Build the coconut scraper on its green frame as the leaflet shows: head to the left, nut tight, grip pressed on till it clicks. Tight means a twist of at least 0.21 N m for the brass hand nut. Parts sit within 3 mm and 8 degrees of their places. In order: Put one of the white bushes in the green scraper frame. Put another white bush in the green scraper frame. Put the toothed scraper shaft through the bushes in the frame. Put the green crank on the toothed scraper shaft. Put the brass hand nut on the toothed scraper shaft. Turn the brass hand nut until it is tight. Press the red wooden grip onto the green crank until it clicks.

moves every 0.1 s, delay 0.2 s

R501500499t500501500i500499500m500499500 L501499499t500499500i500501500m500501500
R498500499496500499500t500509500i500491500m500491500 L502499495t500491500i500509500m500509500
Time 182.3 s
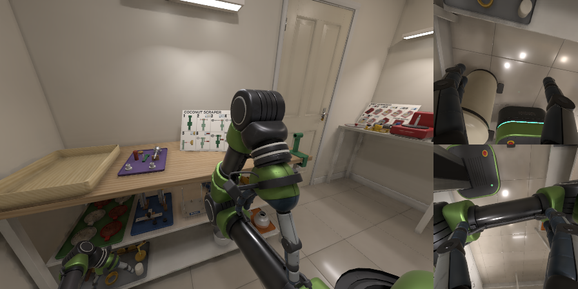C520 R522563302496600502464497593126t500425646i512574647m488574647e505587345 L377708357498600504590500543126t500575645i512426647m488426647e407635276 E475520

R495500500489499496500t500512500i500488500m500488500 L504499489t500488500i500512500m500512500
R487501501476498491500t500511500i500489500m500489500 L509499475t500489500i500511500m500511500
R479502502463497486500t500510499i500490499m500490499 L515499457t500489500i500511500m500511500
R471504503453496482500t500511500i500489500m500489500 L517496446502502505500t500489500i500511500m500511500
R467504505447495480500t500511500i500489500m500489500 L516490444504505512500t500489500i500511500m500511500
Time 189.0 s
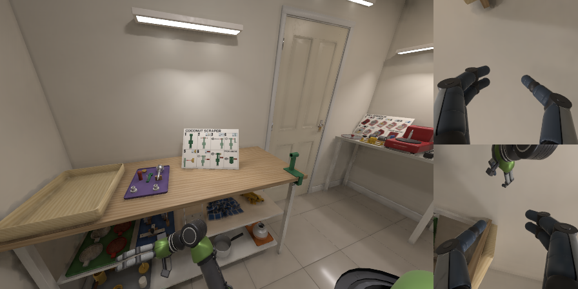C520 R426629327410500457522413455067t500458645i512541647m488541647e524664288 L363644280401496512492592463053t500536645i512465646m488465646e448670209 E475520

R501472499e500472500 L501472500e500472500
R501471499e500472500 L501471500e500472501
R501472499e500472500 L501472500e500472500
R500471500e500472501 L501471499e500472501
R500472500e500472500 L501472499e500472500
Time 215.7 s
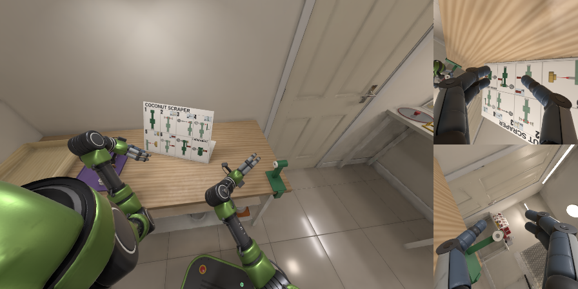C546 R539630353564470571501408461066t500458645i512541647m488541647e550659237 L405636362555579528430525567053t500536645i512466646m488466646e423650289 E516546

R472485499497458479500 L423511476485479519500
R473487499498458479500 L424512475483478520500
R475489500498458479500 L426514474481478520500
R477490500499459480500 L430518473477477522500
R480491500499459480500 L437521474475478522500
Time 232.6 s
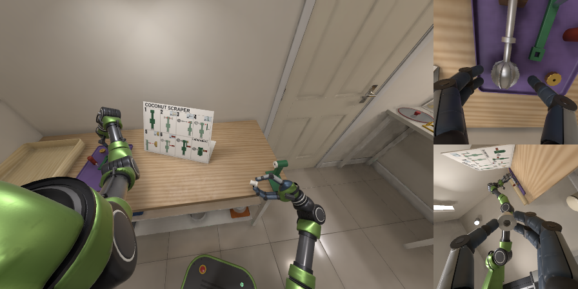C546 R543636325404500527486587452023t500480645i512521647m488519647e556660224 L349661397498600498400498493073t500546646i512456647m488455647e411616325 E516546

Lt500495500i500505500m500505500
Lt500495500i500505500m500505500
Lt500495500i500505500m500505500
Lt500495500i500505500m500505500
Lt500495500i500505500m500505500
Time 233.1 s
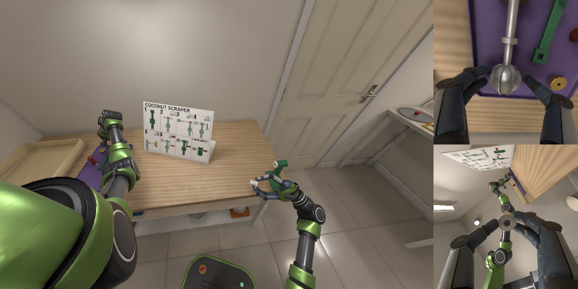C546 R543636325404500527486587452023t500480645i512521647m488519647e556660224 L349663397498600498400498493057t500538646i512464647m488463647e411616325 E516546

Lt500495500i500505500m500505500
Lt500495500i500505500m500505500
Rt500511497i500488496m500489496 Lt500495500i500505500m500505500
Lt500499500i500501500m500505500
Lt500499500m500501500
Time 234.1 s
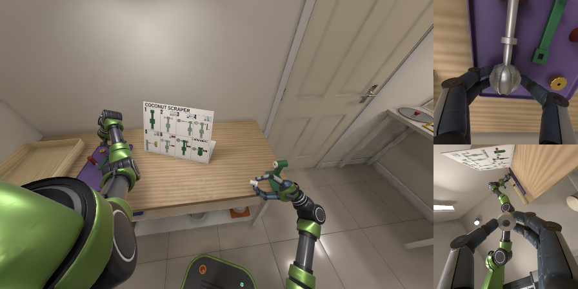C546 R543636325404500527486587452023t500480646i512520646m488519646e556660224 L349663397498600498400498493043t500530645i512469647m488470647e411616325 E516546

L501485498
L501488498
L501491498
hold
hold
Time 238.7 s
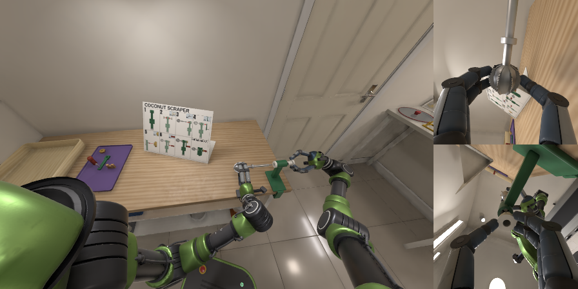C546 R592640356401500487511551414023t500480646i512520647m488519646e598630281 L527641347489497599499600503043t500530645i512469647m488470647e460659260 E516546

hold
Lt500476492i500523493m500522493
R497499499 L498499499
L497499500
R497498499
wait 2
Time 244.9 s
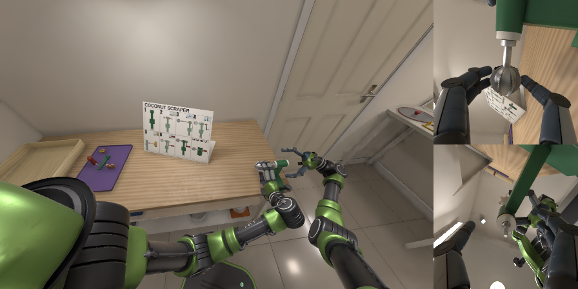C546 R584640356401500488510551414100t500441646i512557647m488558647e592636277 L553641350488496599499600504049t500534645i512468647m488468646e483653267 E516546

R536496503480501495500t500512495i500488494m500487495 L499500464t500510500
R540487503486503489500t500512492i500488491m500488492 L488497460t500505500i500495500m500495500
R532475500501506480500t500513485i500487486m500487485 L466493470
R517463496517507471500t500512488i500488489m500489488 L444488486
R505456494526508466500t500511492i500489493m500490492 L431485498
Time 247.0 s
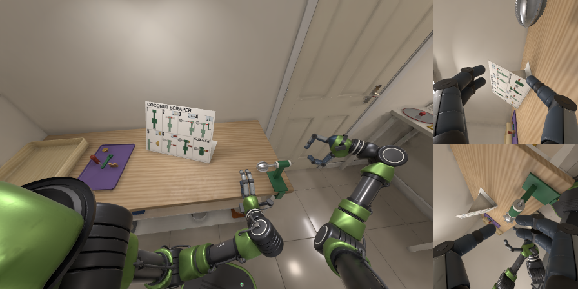C546 R598621355426563525533565431030t500476629i512523631m488523631e593638273 L527634331488496599500600504070t500545645i512458647m488458646e457659258 E516546

B484525565
B482528571
B481530576
B480530578
B480530578
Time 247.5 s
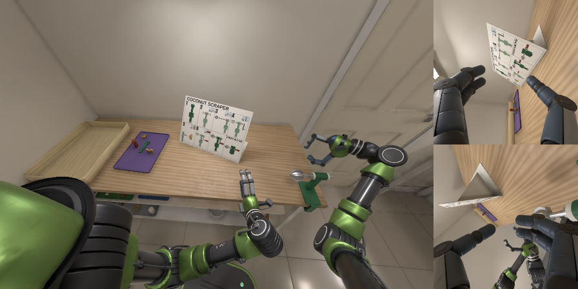C546 R598621355426563525533565431030t500476629i512523630m488523631e595638271 L528634330488497599500600504070t500545645i512458647m488458646e460659258 E516546

B481529574
B483527569
B485523561
B488519551
B491515539
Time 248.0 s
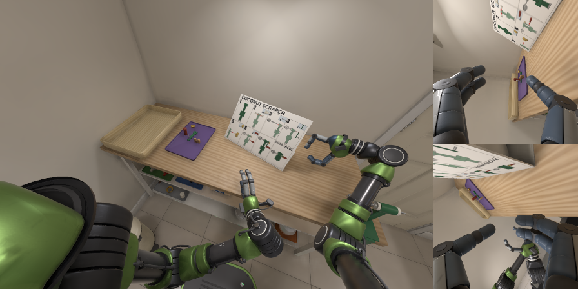C546 R599620355427563525533565431030t500476629i512523630m488523631e594638273 L528634330488497599501600504070t500545645i512458647m488458646e459659257 E516546

B494510526
B497505513
B500502508
B503501515
B505502528
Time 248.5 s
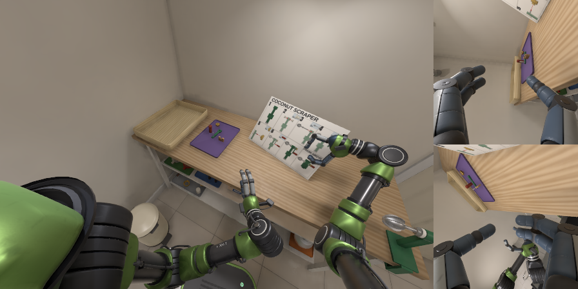C546 R599620355427563525533565431030t500476629i512523630m488523631e596638272 L528634331488497599501600504070t500545645i512458647m488458646e461659259 E516546

B507503542
R496499501 B508504554
B510505563
B511506570
B511506575
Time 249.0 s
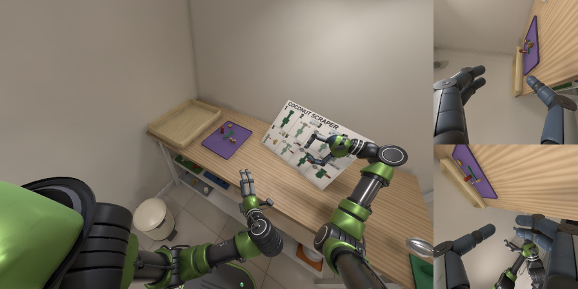C546 R598620355426563525533565431030t500476629i512523630m488523631e594638275 L528634331488497599500600503070t500545645i512458647m488458646e459659258 E516546

B511506578
B511506578
B511506576
B511505570
B510505562
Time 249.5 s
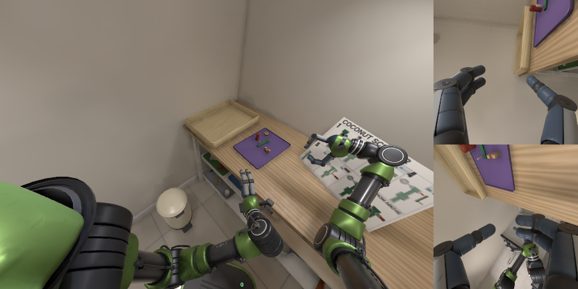C546 R598621355426563525533565431030t500476629i512523630m488523631e594638275 L528634330488497599500600504070t500545645i512458647m488458646e459659258 E516546

B508504553
B506503542
B504502529
B502501515
hold
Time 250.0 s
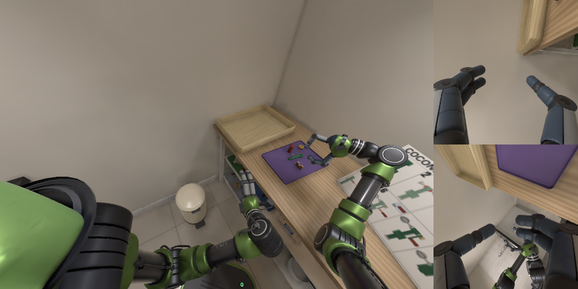C546 R598620355427563524533565431030t500476629i512523630m488523631e595638272 L528634330488497599501600503070t500545645i512458647m488458646e460659258 E516546

hold
hold
hold
hold
hold
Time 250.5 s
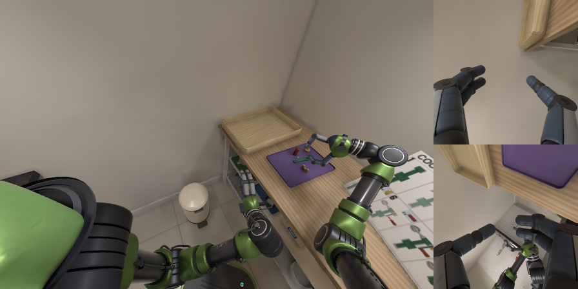C546 R598620355426563525533565431030t500476629i512523630m488523631e595638272 L528634331488496599500600504070t500545645i512458647m488458646e460659259 E516546

hold
R499499499500500499500
R500501501496503493500
R503504506493506486500
R512514516488510478500
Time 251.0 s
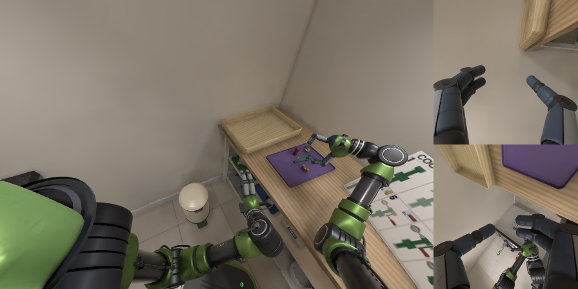C546 R598621355428564525533564431030t500476629i512523630m488523631e595638272 L528634331488497599500600504070t500545645i512458647m488458646e460659258 E516546

R522525527485512472500
R532536538483513470500
R538543545483514469500
R540547547484514469500
R540551547484513469500
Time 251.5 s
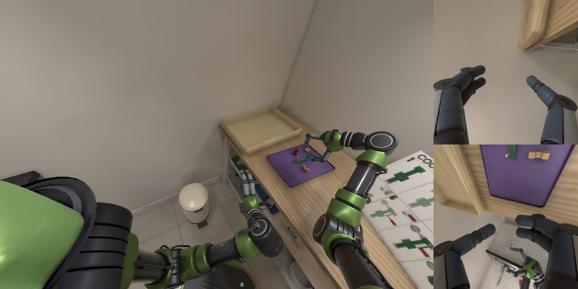C546 R610634368462591517539532413030t500476629i512523630m488523631e595632281 L528634331488497599500600504070t500545645i512458647m488458646e460659258 E516546

R536554542485512470500
R530556536486511472500
R520547524490508479500
R510534512
R504519504
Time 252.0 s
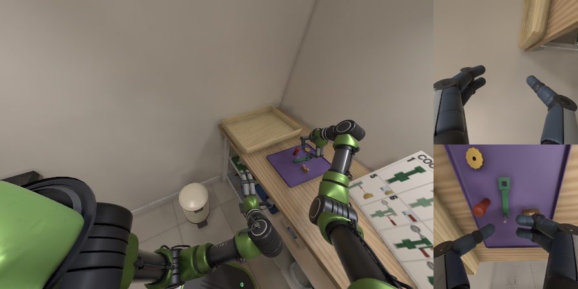C546 R623654382496600501532503405030t500476629i512523630m488523631e592623292 L528634330488497599500600504070t500545645i512458647m488458646e460659258 E516546

hold
hold
hold
hold
hold
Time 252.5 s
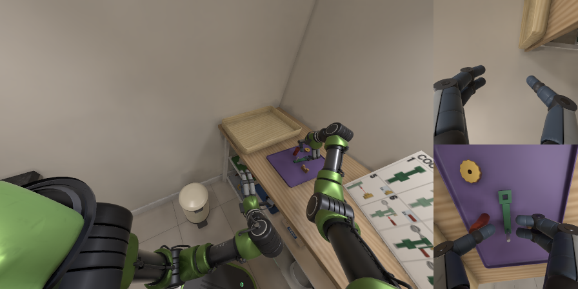C546 R625659384501600500530500405030t500476629i512523630m488523631e591623292 L528634330488497599500600504070t500545645i512458647m488458646e460659258 E516546

R499509499501501500500
R499519498
R499526497
R498528497500501500500
R498532497t500498503
R498536497
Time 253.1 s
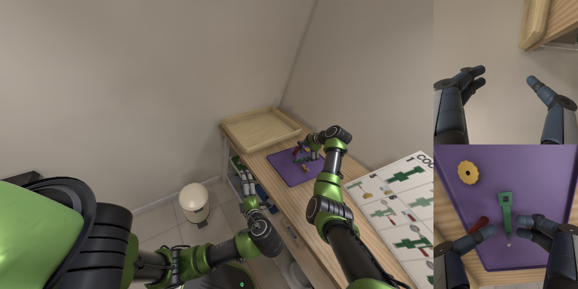C546 R626661385501600504529504404029t500477626i512523630m488523631e591625292 L528634331488496599501600504070t500545645i512458647m488458646e461659259 E516546

R498536497t500497505
Rt500497506
hold
Rt500497507
Rt500497506
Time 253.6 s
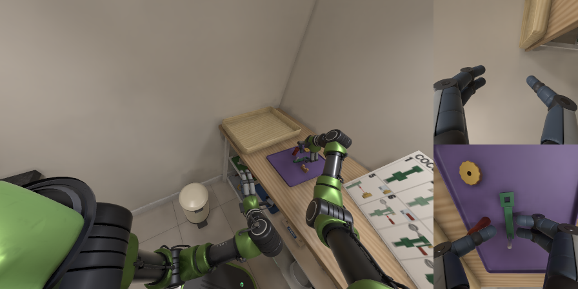C546 R627664386500600508528508404029t500477627i512523630m488523631e592628291 L528634332488496599501600504070t500545645i512458647m488458646e461659261 E516546

Rt500499501
hold
Rt500505500i500496500m500495499
R499501498t500505500m500495500
Rt500506500i500495501m500495500
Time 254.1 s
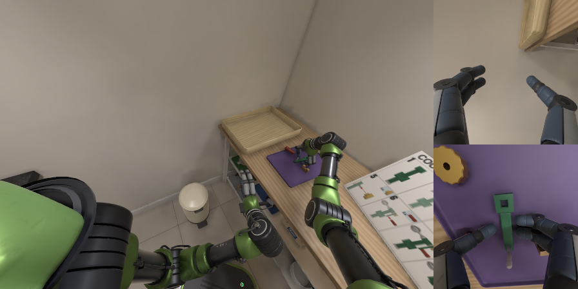C546 R625670384500600502529502404029t500477630i512522630m488522631e590627290 L528634331488496599501600504070t500545645i512458647m488458646e460659259 E516546

Rt500505500i500496500m500495500
Rt500505500i500495500m500495500
Rt500505500i500495500m500495500
Rt500505500i500495500m500495500
Rt500501500i500499500m500499500
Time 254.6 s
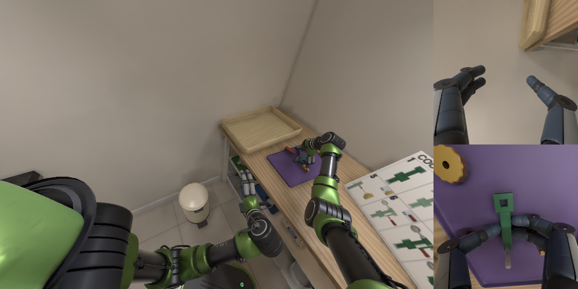C546 R625670384501600501529501404013t500485630i512515631m488514631e590627290 L528634330488497599501600504070t500545645i512458647m488458646e460659258 E516546

Rt500504497i500497498m500497498
Rt500508495i500495497m500494496
Rt500510494i500493496m500492496
Rm500493496
hold
hold
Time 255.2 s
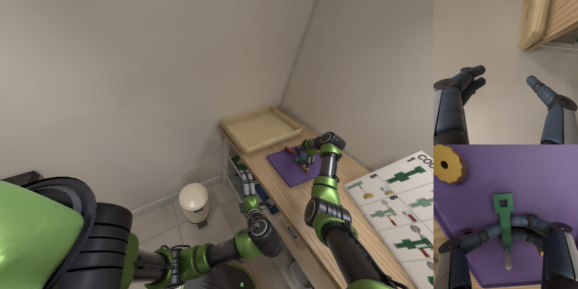C546 R625671383501600501529501404011t500486628i512514630m488514630e590627290 L528634330488497599500600504070t500545645i512458647m488458646e460659258 E516546

R500499499m500493497
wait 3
R499498499
R499496499
R499493499
R499488499
R499486499
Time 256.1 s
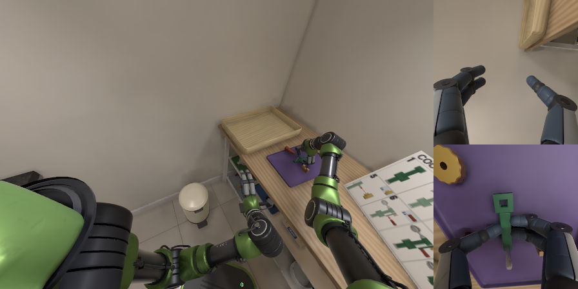C546 R625670383501600501529501404011t500486628i512514630m488514630e590627290 L528634330488497599500600504070t500545645i512458647m488458646e460659258 E516546

R499488500
hold
hold
hold
R499493499 L495501503499506499500t500501500i500498500m500498500
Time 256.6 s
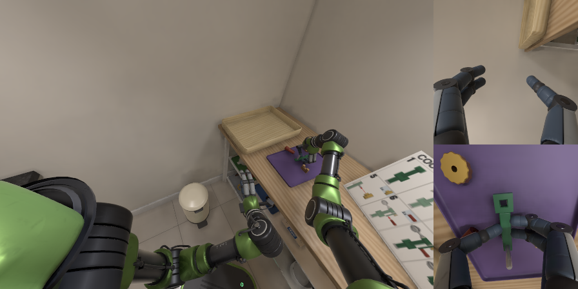C546 R625667383501600501529501404011t500486628i512514630m488514630e590626290 L528634330488497599500600504070t500545645i512458647m488458646e460659258 E516546

R498485499 L490503508499512499500t500509500i500490500m500490500
R495468498501499499500 L477507520498518498500i500490500m500490500
R488454497503497498500 L464511531498522498500i500492500m500492500
R475452493510490494500 L452513539498523498500
R462458489517482490500 L446513542499522498500
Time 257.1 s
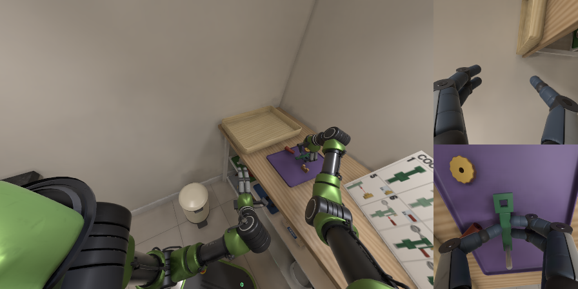C546 R624659383501600502530502405011t500486628i512514630m488514630e589626290 L523637336504499600502600501087t500553645i512449647m488448647e448660255 E516546

R452465485522477488500 L444511541499521498500
R447469483523475487500 L444508539499519497500
R446472483523476487500 L444506536499518497500
R445473484522477488500t500508496i500493496m500492495 L444503534499518497500
R446474485521478488500 L444500532500518498500
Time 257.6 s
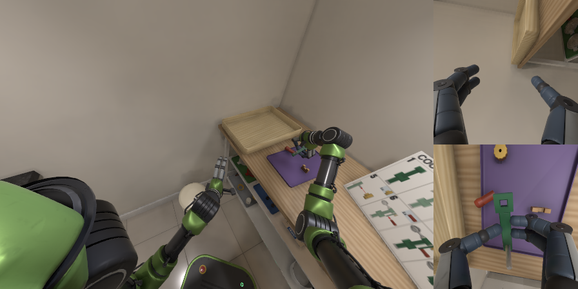C546 R607644379512594531557519420011t500486628i512514630m488514630e580640280 L503642353533501594505600497089t500553645i512447647m488447647e436657237 E516546

R445473485520479489500 L444497529500520498500
R444471484520479489500 L444493525500523497500
R441468484521478489500 L449490519500525497500
R438465483522477488500 L461489511500524497500
R436463483523476487500 L475491505500519498500
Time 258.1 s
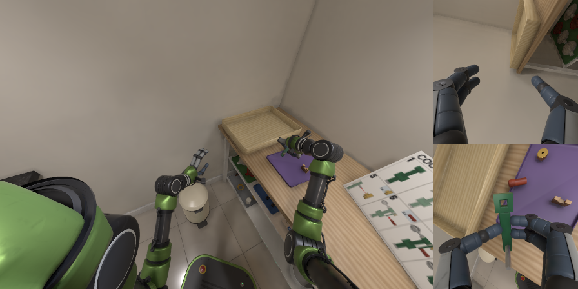C546 R585633373513579561581527448011t500486628i512514630m488514630e571649268 L481641364558501581507600494089t500554645i512447647m488447647e451659241 E516546

R436461482524475487500 L488494501500512499500
R437460482525473486500
R439459483526472486500
R444461485528471485500
R451464487529470485500 L500500499
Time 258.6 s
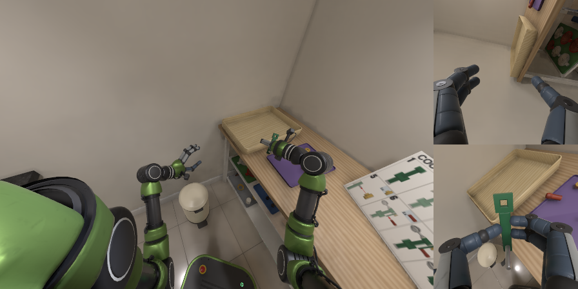C546 R559617367499552585597521488011t500486628i512514630m488514630e564654259 L475639365572500570507599493089t500554645i512447647m488447647e452660252 E516546

R463472490527472485500
R477482493522476488500
R489490496516483492500
R497496498509490496500
hold
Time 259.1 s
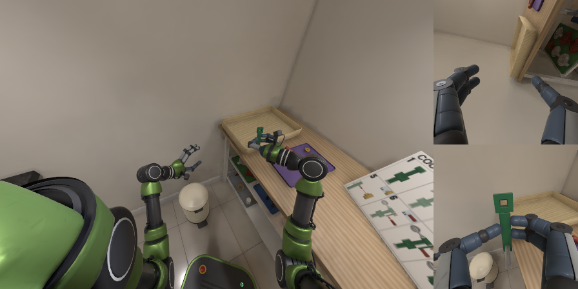C546 R544606364474524594596499527011t500486628i512514630m488514630e563654257 L475639365572500570507599493089t500554645i512447647m488447647e452660252 E516546

R500499499 L500499499
hold
hold
hold
hold
R501500499 L501499499
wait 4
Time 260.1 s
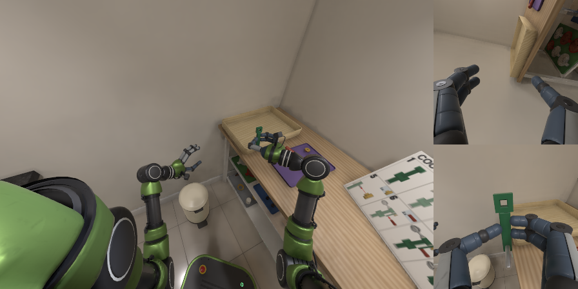C546 R544606364471521593595497531011t500486628i512514630m488514630e564654257 L476639365572500570507599493089t500554645i512447647m488447647e452660252 E516546

B497498500
B491494498
B483489497
B475484495
B468479494
B462475493
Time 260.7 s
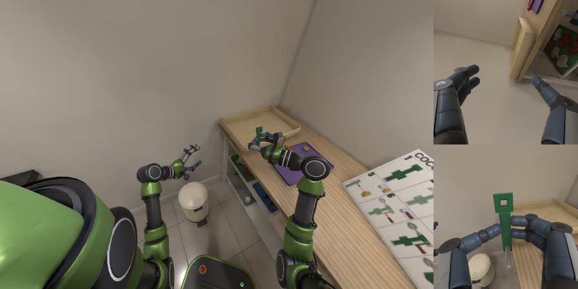C546 R544606363471521593595497531011t500486628i512514630m488514630e565654254 L476639364572500570507599492089t500554645i512447647m488447647e453660249 E516546

L501499498 B456472492
B451469491
B447466490
B444464490
B441463489
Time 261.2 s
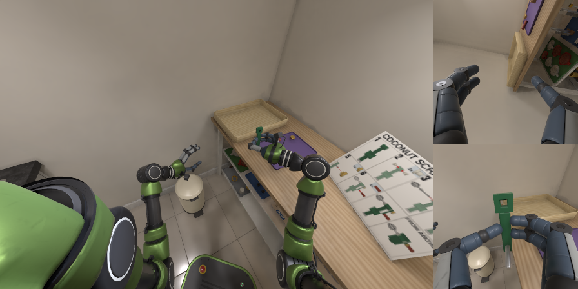C546 R544606364471521593595497531011t500486628i512514630m488514630e565654253 L476639365572500570507599492089t500554645i512447647m488447647e453660248 E516546

B439461489
B438461488
B439461489
B440462489
B442463489
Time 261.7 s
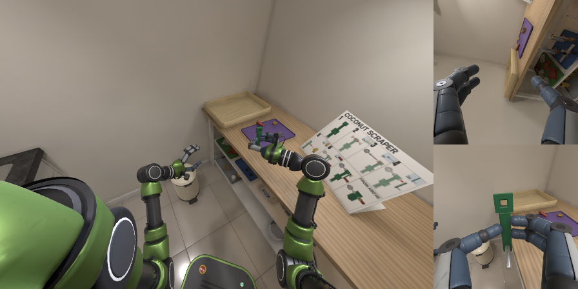C546 R544606364471521593595497531011t500486628i512514630m488514630e565654254 L475639365572500570507599493089t500554645i512447647m488447647e453660249 E516546

B445465489
B449467490
B454470492
B459474493
B466478494
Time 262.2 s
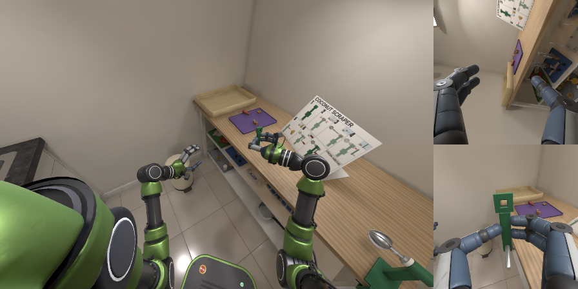C546 R544606364471521593595497531011t500486628i512514630m488514630e565654255 L476639366572500570507599493089t500554645i512447647m488447647e452660250 E516546

B472482494
B479487496
B487491498
B494496499
B498496499
